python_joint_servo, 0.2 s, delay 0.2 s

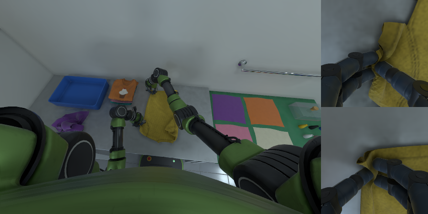R joints -27 39 52 36 -73 109, 634 124 18, 5 0 -100, 3 -100 0, 0, tips 0 -9 146, 12 6 147, -12 5 146. L joints 8 -19 126 43 -101 104, 346 179 18, 0 -4 -100, 20 -98 4, 0, tips 0 8 145, 12 -4 146, -12 -5 147. Torso joints 598. Base. Head 5 62. Camera 96 7 784, 47 4 -88, 9 -100 0
right.servo_j([-0.467, 0.681, 0.912, 0.631, -1.275, 1.897])
right.gripper.move(0.000)
right.move_thumb(0.000, -0.009, 0.146)
right.move_index(0.012, 0.006, 0.147)
right.move_middle(-0.012, 0.005, 0.146)
left.servo_j([0.140, -0.330, 2.205, 0.748, -1.758, 1.822])
left.gripper.move(0.000)
left.move_thumb(0.000, 0.008, 0.145)
left.move_index(0.012, -0.004, 0.146)
left.move_middle(-0.012, -0.005, 0.147)
torso.move(0.598)
base.move(0.000, 0.000, 0.000)
head.move(0.089, 1.083)

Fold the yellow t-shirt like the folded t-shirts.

right.servo_j([-0.455, 0.659, 0.949, 0.660, -1.282, 1.889])
right.move_thumb(0.000, 0.009, 0.138)
right.move_index(0.012, -0.007, 0.141)
right.move_middle(-0.012, -0.006, 0.141)
left.servo_j([0.086, -0.338, 2.266, 0.717, -1.759, 1.881])
left.move_thumb(0.000, -0.007, 0.137)
left.move_index(0.012, 0.007, 0.141)
left.move_middle(-0.012, 0.008, 0.141)
